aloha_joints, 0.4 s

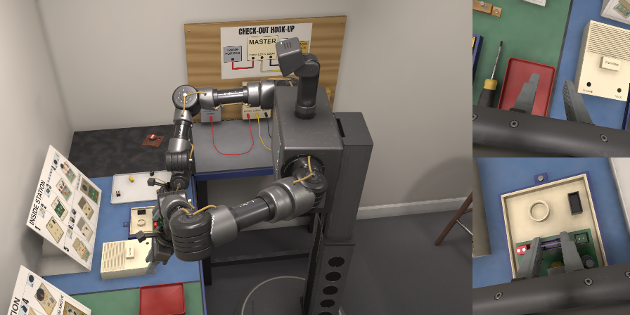R joints 88 4 -123 93 -51 -35 -11, 578 -46 41, 53 7 -85, 13 -99 0, 27. L joints 103 39 -119 119 -64 -30 -6, 544 283 155, 47 6 -88, 13 -99 0, 36. Torso joints 830. Base. Camera 276 1252 1382, -1 -78 -63, -100 1 0
[1.790, 0.682, -2.085, 2.085, -1.110, -0.517, -0.105, 0.33, 1.530, 0.072, -2.153, 1.623, -0.887, -0.619, -0.193, 0.24, 0.830, 0.000, 0.000, 0.000]

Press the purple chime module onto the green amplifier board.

[1.795, 0.683, -2.085, 2.090, -1.113, -0.516, -0.101, 0.33, 1.542, 0.078, -2.142, 1.641, -0.903, -0.606, -0.181, 0.00, 0.829, 0.000, 0.000, 0.000]
